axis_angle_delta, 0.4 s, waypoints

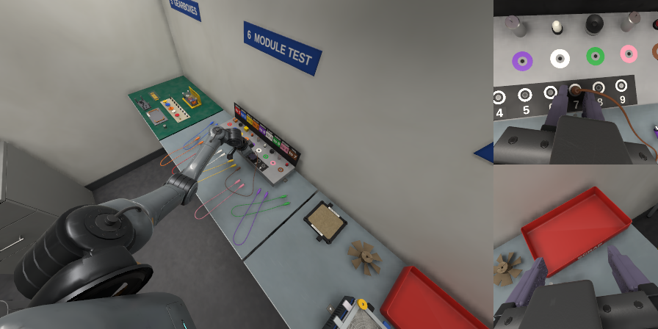R 454 -431 226, 68 -30 -67, -41 -91 0, 94. L 603 485 65, 46 -13 -88, -26 -97 0, 25. Base. Head 50 55. Camera 206 56 798, 37 45 -82, 77 -64 0

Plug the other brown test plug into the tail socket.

right position: 0.0 0.0 0.0
left position: -3.9 0.5 4.9; rotation: 0.59 -0.30 -0.75 19.0
base: 0.0 0.0 0.0
